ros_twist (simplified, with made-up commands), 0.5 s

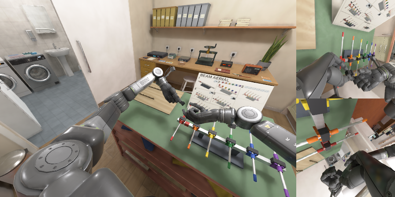R 503 131 197, 40 92 0, -80 34 -50, 22, tips 15 21 124, 15 72 125, 6 44 75, -10 40 66, -22 40 60. L 531 187 196, -51 -86 -8, -46 20 86, 3, tips 15 -34 124, 16 -58 125, 7 -45 63, -10 -42 56, -22 -41 51. Base. Head 38 36. Camera 77 54 556, 62 50 -61, 62 -79 -2

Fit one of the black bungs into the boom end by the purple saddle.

right_twist: {linear: {x: -0.001, y: 0.000, z: 0.000}, angular: {x: 0.00, y: 0.00, z: 0.00}}
right_gripper: {position: 0.022}
right_thumb: {thumb_x: 0.000, thumb_y: 0.000, thumb_z: 0.000}
right_index: {index_x: 0.000, index_y: 0.000, index_z: 0.000}
right_middle: {middle_x: 0.000, middle_y: 0.000, middle_z: 0.000}
right_ring: {ring_x: 0.000, ring_y: 0.000, ring_z: 0.000}
right_little: {little_x: 0.000, little_y: 0.000, little_z: 0.000}
left_twist: {linear: {x: -0.001, y: 0.000, z: 0.000}, angular: {x: 0.00, y: 0.00, z: 0.00}}
left_gripper: {position: 0.000}
left_thumb: {thumb_x: 0.000, thumb_y: 0.000, thumb_z: 0.000}
left_index: {index_x: 0.000, index_y: 0.000, index_z: 0.000}
left_middle: {middle_x: 0.000, middle_y: 0.000, middle_z: 0.000}
left_ring: {ring_x: 0.000, ring_y: 0.000, ring_z: 0.000}
left_little: {little_x: 0.000, little_y: 0.000, little_z: 0.000}
cmd_vel: {linear: {x: 0.011, y: -0.030}, angular: {z: 0.113}}
head: {pan: 0.00, tilt: 0.00}
